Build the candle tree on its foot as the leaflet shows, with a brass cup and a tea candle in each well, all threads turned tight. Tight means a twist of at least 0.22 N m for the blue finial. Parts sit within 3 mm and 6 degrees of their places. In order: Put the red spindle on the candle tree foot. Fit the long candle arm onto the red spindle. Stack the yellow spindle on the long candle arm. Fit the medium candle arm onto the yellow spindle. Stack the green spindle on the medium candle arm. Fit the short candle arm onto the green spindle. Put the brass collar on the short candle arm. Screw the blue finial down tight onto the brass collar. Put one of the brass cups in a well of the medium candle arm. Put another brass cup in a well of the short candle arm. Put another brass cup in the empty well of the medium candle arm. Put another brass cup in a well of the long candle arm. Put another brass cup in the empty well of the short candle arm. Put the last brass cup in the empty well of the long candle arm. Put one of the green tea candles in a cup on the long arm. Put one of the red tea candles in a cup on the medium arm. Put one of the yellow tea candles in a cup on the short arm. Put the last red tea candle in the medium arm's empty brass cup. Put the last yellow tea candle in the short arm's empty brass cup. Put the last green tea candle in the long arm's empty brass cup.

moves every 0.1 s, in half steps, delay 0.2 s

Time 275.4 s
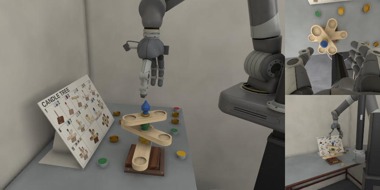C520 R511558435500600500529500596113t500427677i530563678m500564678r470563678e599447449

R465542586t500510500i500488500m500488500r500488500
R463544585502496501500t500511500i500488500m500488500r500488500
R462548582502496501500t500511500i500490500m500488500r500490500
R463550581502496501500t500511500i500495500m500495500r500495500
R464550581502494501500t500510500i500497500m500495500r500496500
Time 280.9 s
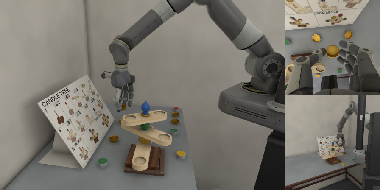C520 R482596475501600504531496595040t500468676i530528678m500531679r470528678e561472460

R521470404501520498500
R523472407501520498500e526482464
R521480412501520498500
R518490422500522500500
R514502441498522499500
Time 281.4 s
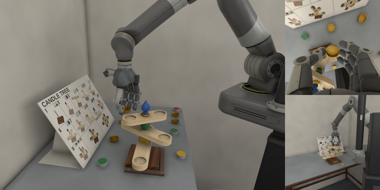C520 R488588448502600504548496588040t500468676i530528678m500531678r470528678e569464447

R509510465498518499500
R502518486498512499500
R501524496
R500516500
R500504500500500500500
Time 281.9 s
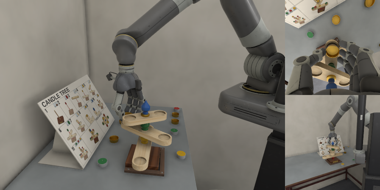C520 R491590437502600503562496579040t500468676i530528678m500531678r470528678e570464441

hold
hold
hold
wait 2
R500506500
R501512498
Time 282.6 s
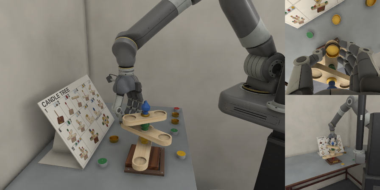C520 R491591437503600503562496579040t500468676i530528678m500531678r470528678e569465441

R501514498
R500512500
hold
R500502500
hold
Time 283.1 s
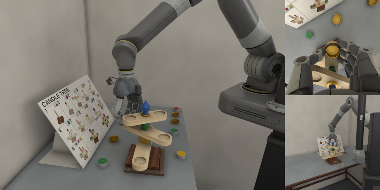C520 R491594437503600503562496579040t500468676i530528678m500531678r470528678e568466440

hold
Rt500501500m500499500
R502500501t500499500m500499500
Rt500498500i500502500m500502500r500502500
R500498500t500497500i500503500m500503500r500503500
R500490500t500496500i500505500m500504500r500505500
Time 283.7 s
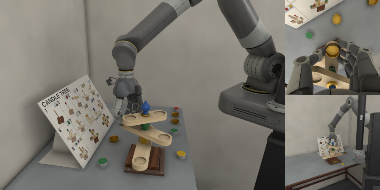C520 R491594437503600503562496579041t500468676i530528678m500531678r470528678e568466440

R499480502t500494500i500506500m500505500r500506500
R498474508i500505500m500503499r500505500
R494472519t500497499r500504500
R488476546500496500500
R482484572500492500500t500499499i500503500m500501500r500503500
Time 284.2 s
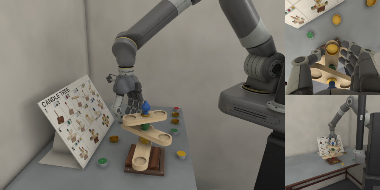C520 R490591437502600503562496579051t500462676i530535678m500537678r470534678e569465441

R481502588500492500500t500499500
R484520593500492500500
R486532594500492500500
R486538592500492500500
R489544591500494500500
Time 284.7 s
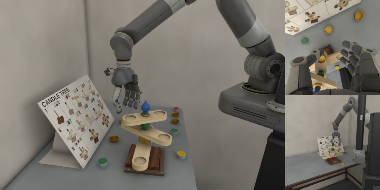C520 R486589457502600503557496582054t500460676i530538678m500537678r470538678e567466449

R489548589499494502500
R490552587499494502500
R490554585501494503500
R490558581502492501500
R492562575500492500500
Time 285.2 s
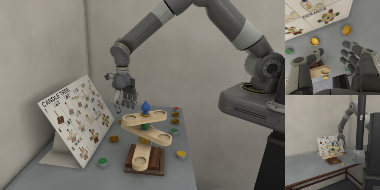C520 R483602482502600503551497586054t500460676i530538678m500537678r470538678e559474461

R494564565499494502500
R494562553501496503500
R497550530
R498538512
R499518502
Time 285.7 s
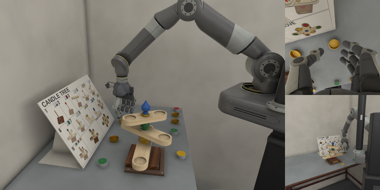C520 R481619501502600503546496589054t500460676i530538678m500537678r470538678e551487473

hold
hold
hold
R500516500
R500530500t500504500i500496500m500496500r500496500
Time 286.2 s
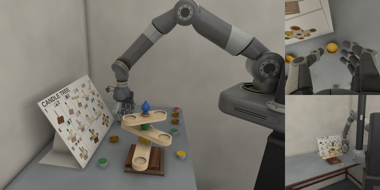C520 R480624503502600503546496589054t500460676i530538678m500537678r470538678e549490474

R502530501t500505500
R502522501i500496500m500496500r500496500
R500512500t500505500i500496500m500496500r500496500
Rt500504500i500496500m500496500r500496500
Ri500499500m500499500r500499500
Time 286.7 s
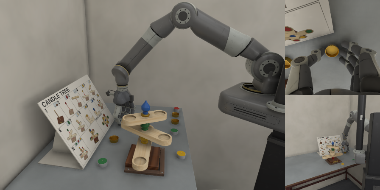C520 R481630503502600504546496589047t500464676i530535678m500534678r470535678e547494474

Rt500512497i500495499m500495499r500495499
Rt500521494i500490498m500490498r500490498
Rt500522492i500489497m500488497r500489497
Rt500516495i500492498r500492498
Rt500508498i500498500m500487497r500498500
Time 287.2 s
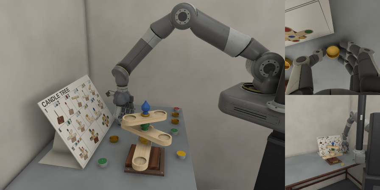C520 R480631503502600503546496589038t500471675i530528677m500532678r470528677e547494474

R502498501t500501501i500503502m500488498r500503502
R500480500t500499501i500505502m500489498r500505502
R501458496500498500500t500499501i500505502m500491499r500505502
R505436478500494500500t500499500i500504501r500504501
R507426458500492500500m500494499r500503501e531446482
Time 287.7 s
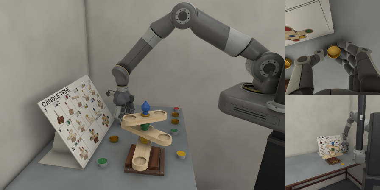C520 R481629503502600504546496589038t500473675i530524677m500534678r470524677e548493474

R508424442500488500500i500502500e533442475
R511428430498486499500t500501500m500496499r500502500
R513430423499484497500
R514434421501484498500t500501500i500501500
R513436418501482498500
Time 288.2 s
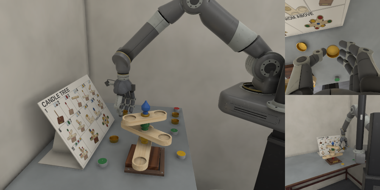C520 R482610490500600503537497593039t500469676i530528678m500532678r470528678e556478468

R513436416501480498500
R511438416501478498500
R512440414499476497500
R514442414499476497500
R515446412500476500500
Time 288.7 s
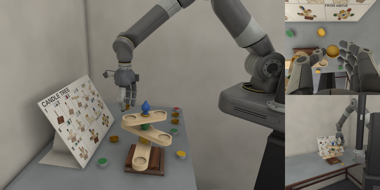C520 R486592467500600504520496598040t500469676i530529678m500531678r470529678e566466457

R513450410500476500500
R514454408501478498500
R514460406501476498500
R515468404498474499500
R516478409498470499500
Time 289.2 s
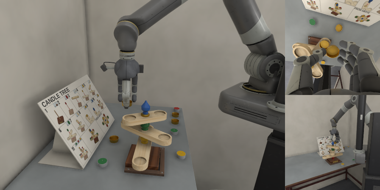C520 R490577443500600505497495600040t500469676i530529678m500531678r470529678e576459449

R514488421500468500500
R509502442500472500500
R507512464500478500500
R503520482498486499500
R502522492498494499500
